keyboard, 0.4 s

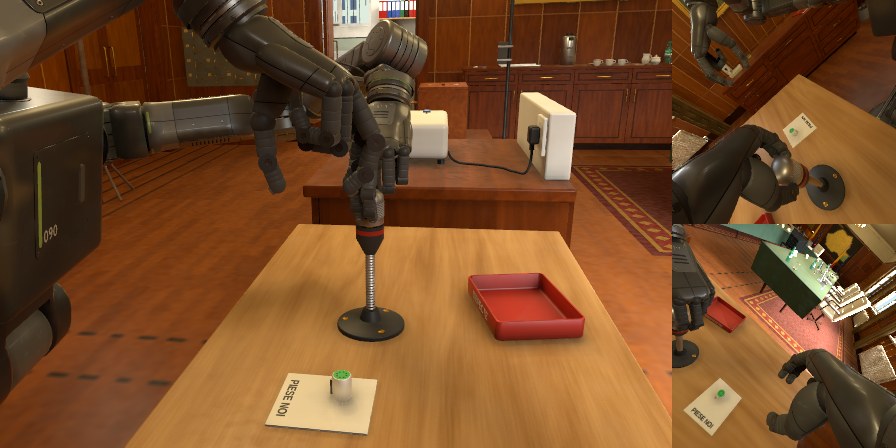R -23 113 491, 0 100 0, 100 0 -1, 50, tips 15 15 124, 24 79 125, 6 79 125, -10 40 66, -21 39 60. L 39 211 732, 0 100 0, 26 0 97, 33, tips 14 -22 125, 23 -71 126, 6 -70 126, -10 -40 66, -21 -39 59. Base. Camera 1187, -1 30 95, 100 3 0

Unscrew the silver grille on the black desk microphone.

L> d1 q22 x19 thumb 5 -34 -18 index -2 20 -7 middle -1 18 -9 ring 0 0 -4 little 0 -1 -3
